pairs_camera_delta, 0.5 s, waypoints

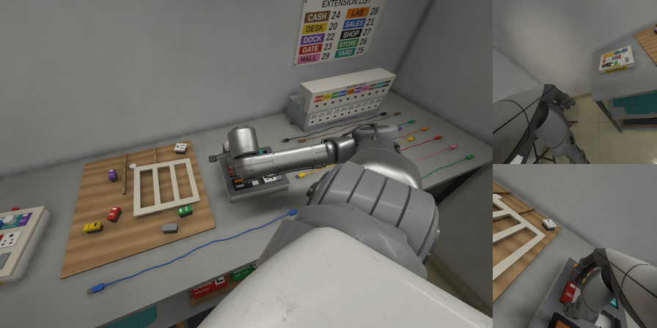R -54 12 774, 0 69 72, -27 -70 66, 44, tips 14 20 134, 26 80 135, 7 81 135, -11 46 60. L -623 453 22, 0 70 72, 79 44 -42, 104, tips 9 10 133, 25 -112 135, 6 -113 135, -11 -113 131. Base. Head -52 46. Camera 642, 0 -69 -72

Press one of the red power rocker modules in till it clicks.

R: position x=-17 y=-40 z=+24 rotation rx=+2.6 ry=-0.4 rz=+0.4 grip=+31 thumb thumb_x=-3 thumb_y=-15 thumb_z=+0 index index_x=+0 index_y=+16 index_z=+0 middle middle_x=+0 middle_y=+16 middle_z=+0 ring ring_x=+0 ring_y=-3 ring_z=+10 | L: position x=+0 y=+1 z=+0 rotation rx=+0.0 ry=+0.1 rz=-0.1 | base forward=+0 left=+0 turn_left=+0.0 | head pan=+0.1 tilt=+0.0
